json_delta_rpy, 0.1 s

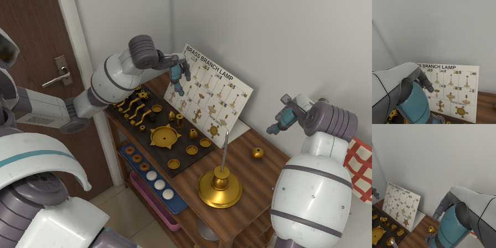R 673 -306 435, -13 49 -86, 97 26 1, 22, tips 22 29 153, 23 87 155, 9 55 93. L 666 96 326, 19 -29 -94, -85 -53 -1, 42, tips 22 -15 153, 21 -100 154, 8 -55 93. Base. Camera 61 -608 1117, 44 51 -74, 76 -65 0

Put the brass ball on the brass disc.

{"right": {"position": {"x": 9.8, "y": 5.5, "z": -18.9}, "rotation": {"roll": 0.0, "pitch": 0.0, "yaw": -1.1}, "grip": 0.20, "thumb": {"thumb_x": -0.1, "thumb_y": -1.1, "thumb_z": 0.0}}}
